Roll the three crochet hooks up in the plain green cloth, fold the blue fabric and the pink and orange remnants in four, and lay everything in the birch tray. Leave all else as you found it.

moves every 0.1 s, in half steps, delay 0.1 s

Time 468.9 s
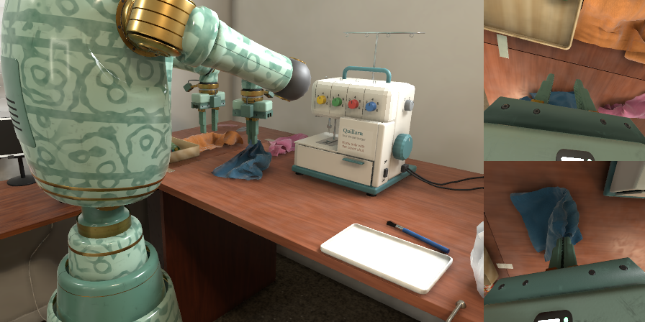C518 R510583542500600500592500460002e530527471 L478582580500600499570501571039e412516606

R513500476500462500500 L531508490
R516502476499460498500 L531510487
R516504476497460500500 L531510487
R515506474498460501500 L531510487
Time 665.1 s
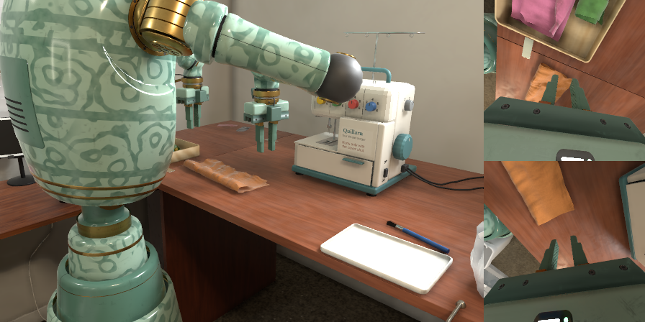C518 R517578507500600499587501549055e547522441 L464576574500600500558500581046e403498606

R469506532502526499500 L482494526500522500500
R461506538500532500500 L478492532500528500500
R458508541500534500500 L476494534500530500500
R457508539501534502500 L476494534500530500500
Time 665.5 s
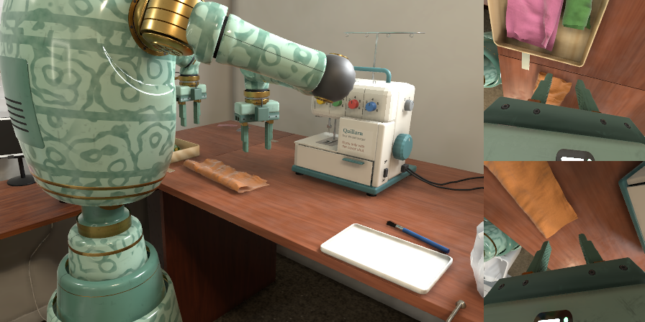C518 R510580515500600499596500529055e546523451 L460575580500600500572500569046e396498607

R458508541503534500500 L476492534500532500500
R458508541502534499500e482510552 L476492534500530500500e466494500
R458508541502536499500e480512554 L476494534500530500500
R458508541501536502500 L478494532500530500500
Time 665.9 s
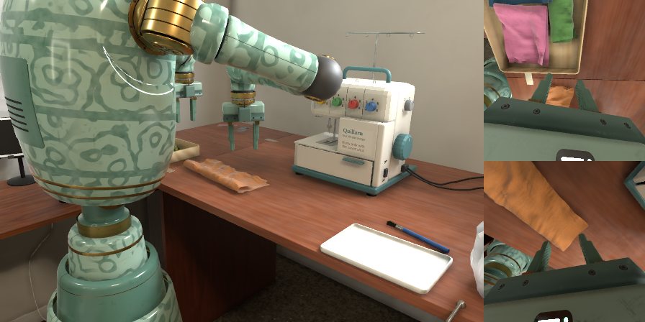C518 R501581523500600500600500503055e542525463 L455574587500600499586500551046e388497607

R460510542501534502500 L478494529500530500500
R461512544503534500500 L478494529503530500500
R459514545502534499500 L479496528502530499500
R459514548500534500500 L481496527500528500500
